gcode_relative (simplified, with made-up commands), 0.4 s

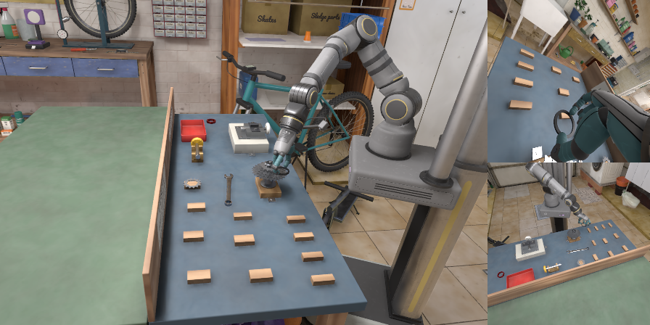R 374 319 919, 0 0 -100, 32 95 0, 22, tips 13 16 91, 14 63 92, 6 38 53. Base. Camera 278 1112 1377, 22 -85 -48, -96 -28 6

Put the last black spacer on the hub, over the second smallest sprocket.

G91 G1 X28.5 Y-47.5 Z-9.7 A0.2 B-0.2 C-1.0 S7.3
